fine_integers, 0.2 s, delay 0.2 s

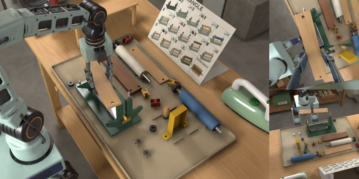R 335 28 273, 1 -1 -100, 99 -15 1, 55. Base. Camera -9 -695 1112, 37 55 -75, 83 -56 0
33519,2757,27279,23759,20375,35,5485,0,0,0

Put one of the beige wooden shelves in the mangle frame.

31557,7151,21436,22252,22158,76,4548,-9,11,0
